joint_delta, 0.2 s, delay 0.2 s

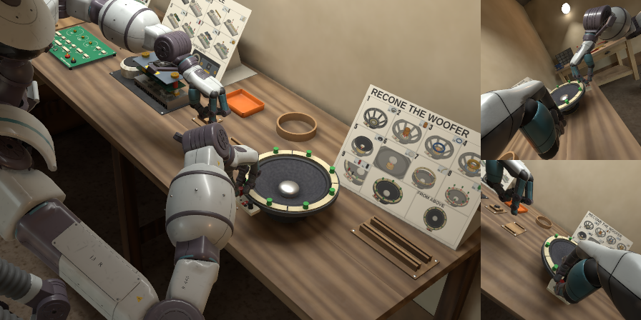R joints 83 53 -54 132 50 -78 44, 620 -111 142, 6 3 -100, 90 44 7, 1, tips 22 47 153, 33 68 154, 9 70 155. L joints 118 71 -97 125 96 -28 -4, 625 150 168, 11 -33 -94, -57 75 -33, 0, tips 29 -54 100, 26 -59 153, 8 -55 93. Torso joints 426. Base. Camera 215 -1285 1172, 26 75 -60, 95 -30 3

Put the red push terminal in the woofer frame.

R494497493503477501501499t499507498i500499500m500495498 L500500500500499500501500t501499500i500499500m500500500 B500500500
